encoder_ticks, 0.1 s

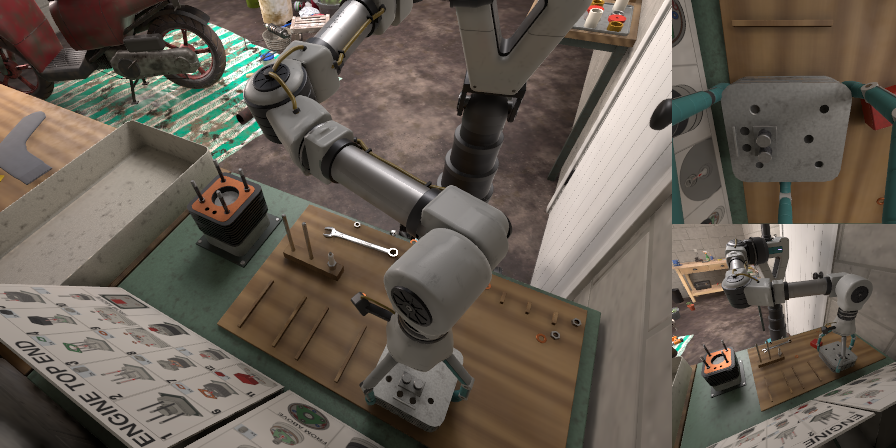R joints 80 23 -82 86 77 -92 -77, 653 -53 52, 0 0 -100, -76 65 0, 131, tips 0 -70 199, 64 38 200, -61 37 200. Torso joints 316. Base. Camera 846 -64 662, -57 -25 -78, -32 94 -7
2961,2306,1110,3031,2926,1005,1176,131,0,-70,199,64,38,200,-61,37,200,316,0,0,2048

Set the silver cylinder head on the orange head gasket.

2977,2317,1124,3049,2942,985,1181,116,0,-32,198,13,5,195,-12,9,195,316,0,0,2048
